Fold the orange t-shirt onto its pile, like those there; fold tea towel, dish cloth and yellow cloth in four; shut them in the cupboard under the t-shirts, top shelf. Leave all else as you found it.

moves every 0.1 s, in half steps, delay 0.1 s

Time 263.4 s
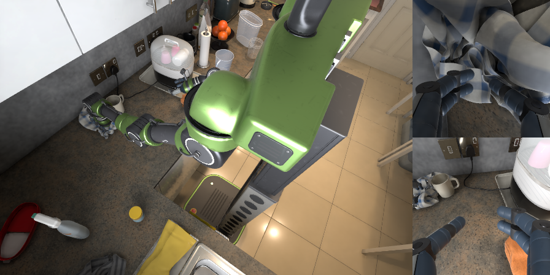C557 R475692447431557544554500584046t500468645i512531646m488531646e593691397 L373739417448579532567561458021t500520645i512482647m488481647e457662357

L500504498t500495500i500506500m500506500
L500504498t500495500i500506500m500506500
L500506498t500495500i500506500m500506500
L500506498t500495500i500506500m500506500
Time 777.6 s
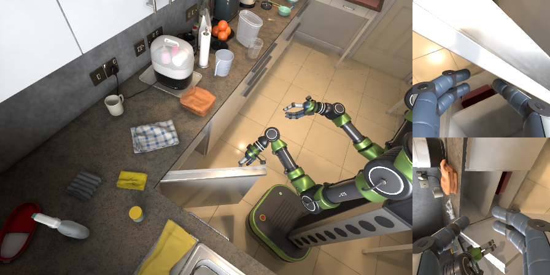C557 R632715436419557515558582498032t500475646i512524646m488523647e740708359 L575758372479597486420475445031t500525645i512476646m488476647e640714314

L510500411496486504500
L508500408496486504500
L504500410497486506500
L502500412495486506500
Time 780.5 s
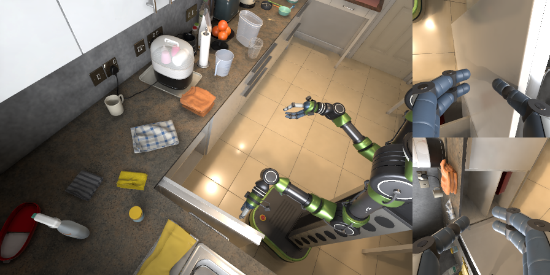C557 R632715436419557516558582498032t500475646i512524646m488523647e740708359 L568758308477592468446461426031t500524645i512476646m488476647e664712294

hold
hold
R496502496500498498500 L504484502
R489504491500494496500 L509462509498500498500
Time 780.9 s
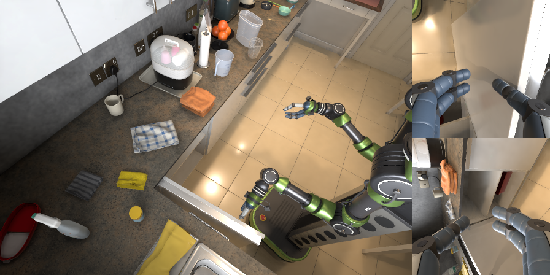C557 R632715436419557516558582498032t500475646i512524646m488523647e740708359 L568758308477592468447461425031t500524645i512476646m488476647e663712294

R474510479499486492500 L514432518498500496500
R461516468500478486500 L515412526499500492500
R450522458498472480500 L509408531501498490500
R443526451499468476500 L496416538503496490500
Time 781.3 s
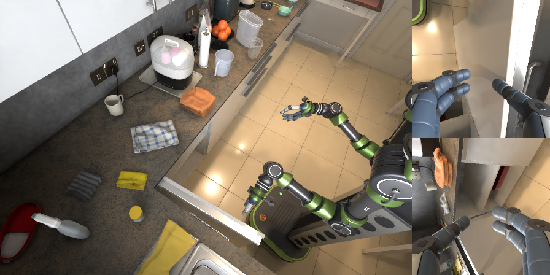C557 R627717431422562508563578503032t500475646i512524646m488523647e739710363 L570746311480592467445462426031t500524645i512476646m488476647e662712294

R441526449499470472500 L477428544504496496500
R441526447499470470500 L461436548508496503500
R445522448500474468500 L442444552509498507500
R449520450500478468500 L426452554511498509500
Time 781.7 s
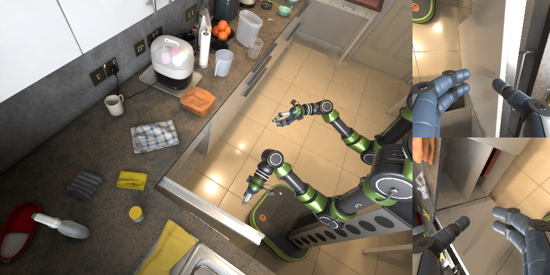C557 R617722422434575494573566516032t500475646i512524646m488523647e734713375 L565733319482594470446465423031t500524645i512476646m488476647e652714300

R455514453501482470500 L413468555511498507500
R460510457501486472500 L405482556510498503500
R464506460501490472500 L402494554508496499500
R466502462503494474500 L398496549506496497500
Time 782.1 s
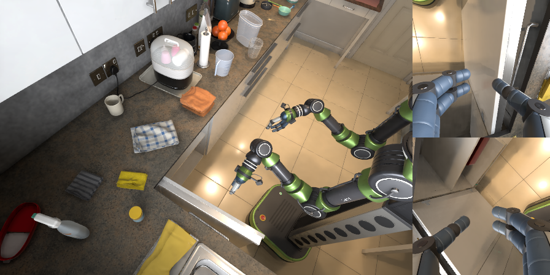C557 R609725414450586489582551524032t500475646i512524646m488523647e724715384 L550728329479595476448468420031t500524645i512476646m488476647e638715310

R468498464503496476500 L397496543505496494500
R468496464504498478500 L395494541505496494500
R470492464504500478500 L394492535507496495500
R470490462504502480500 L392488530507496495500
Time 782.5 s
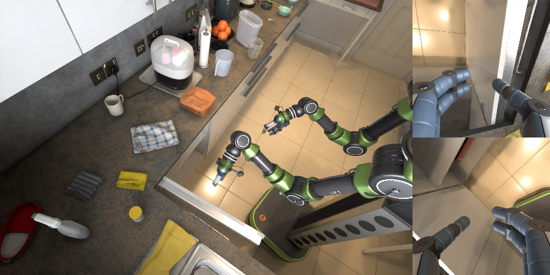C557 R603726408464593490589538527032t500475646i512524646m488523647e714715389 L531728337484596478450472418031t500524645i512476646m488476647e620710321

R472486463504504480500 L391482524507494495500
R472482461504504480500 L389476520507494495500
R472478461504506482500 L390470512507494495500
R472476461504508484500 L397468507509494495500
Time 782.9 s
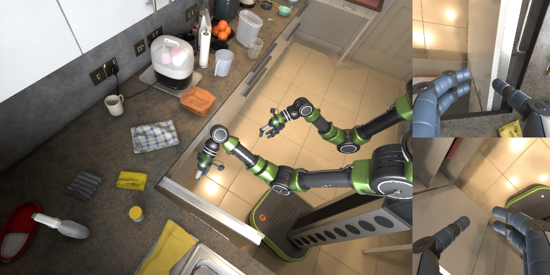C557 R598724401476597493593525526032t500475646i512524646m488523647e704714391 L511725342489597481452478415031t500524645i512476646m488476647e601701329

R478478465503510488500 L415468503506494497500
R485482474503508490500 L440472499506496499500
R496488485 L468482498
R501492494
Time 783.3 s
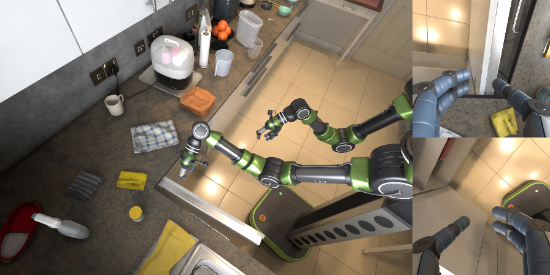C557 R594720395483598496596518521032t500475646i512524646m488523647e695712390 L496721342492598484454482413031t500524645i512476646m488476647e586690332

hold
hold
hold
L502498500
hold
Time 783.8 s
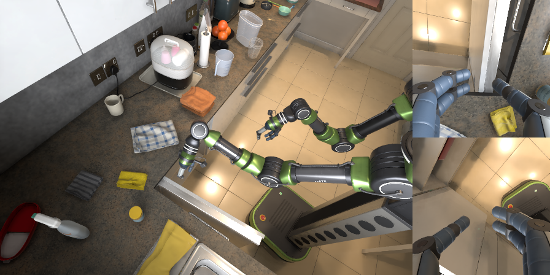C557 R594720395483599496596517521032t500475646i512524646m488523647e694711390 L495720342492598485454483413031t500524645i512476646m488476647e584689332

R504500502
L504496502
hold
hold
hold
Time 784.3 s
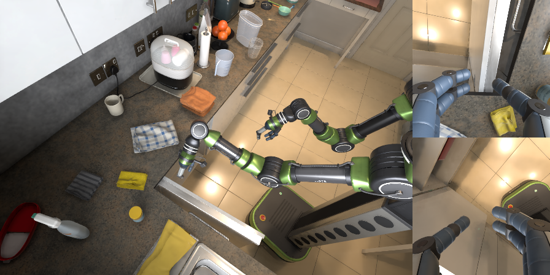C557 R594720395483598496596517521032t500475646i512524646m488523647e694711390 L495720343492598485454483413031t500524645i512476646m488476647e584689332

hold
B503501501
B509503502
B516505504
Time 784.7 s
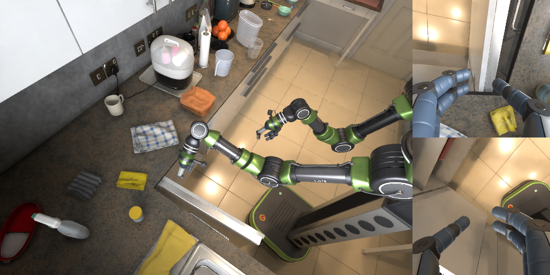C557 R593720395483598496596517521032t500475646i512524646m488523647e694711390 L494720342492598485454483413031t500524645i512476646m488476647e584689332

L498502502 B523508506
B529510507
B535512508
B540513510
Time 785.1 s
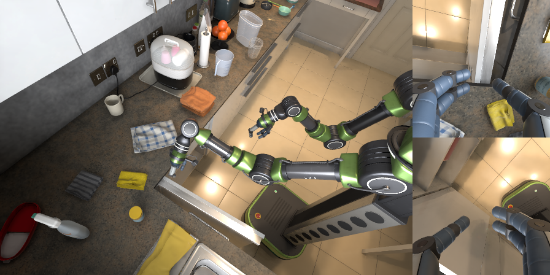C557 R582720398483598496596517523032t500475646i512524646m488523647e684711394 L484720344492598484456483412031t500524645i512476646m488476647e575688335

B544515512
B548517512
B551518513
B554519514
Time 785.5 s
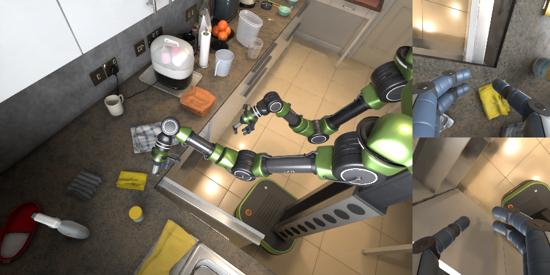C557 R561720402483598495595517526032t500475646i512524646m488523647e664711402 L465720344493598484459483411031t500524645i512476646m488476647e557689338

B556519515
B558520514
B558520514
B558520514
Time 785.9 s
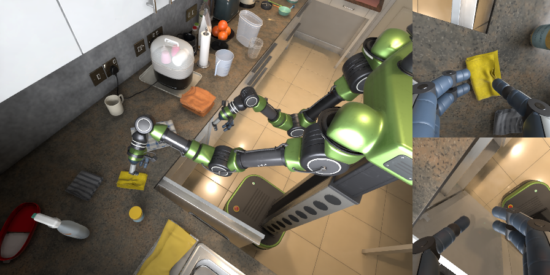C557 R534720407484599495594517530032t500475646i512524646m488523647e638711410 L441720345493598484463483409031t500524645i512476646m488476647e534689342

B556519515
B554519514
B551518513
B548517512
